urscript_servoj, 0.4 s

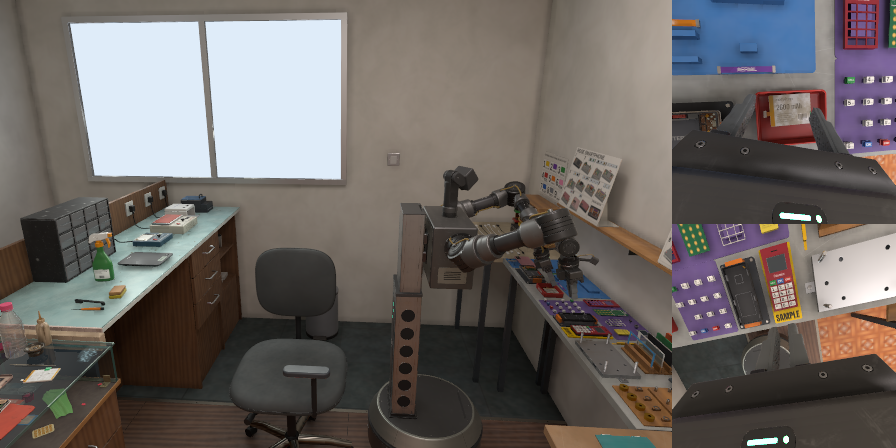R joints 136 43 -124 128 -67 10 -10, 476 -300 1013, 25 1 -97, 0 -100 -1, 13. L joints 110 14 -115 111 -60 -15 -10, 563 79 910, 44 -11 -89, -26 -97 0, 73. Torso joints 662. Base. Camera -318 -1877 1754, -7 96 -29, 100 7 0
servoj([2.3658, 0.7530, -2.1699, 2.2254, -1.1675, 0.1807, -0.1724]) # right
rq_move(225) # right
servoj([1.9171, 0.2452, -2.0036, 1.9319, -1.0535, -0.2650, -0.1753]) # left
rq_move(85) # left
set_torso([0.662])
set_base([0.000, 0.000, 0.0000])

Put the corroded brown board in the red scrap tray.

servoj([2.3646, 0.7532, -2.1705, 2.2271, -1.1670, 0.1781, -0.1713]) # right
servoj([1.8251, 0.6393, -2.0057, 2.0664, -0.6626, -0.3024, -1.0520]) # left
rq_move(178) # left
set_torso([0.663])
set_base([0.000, 0.000, -0.0002])
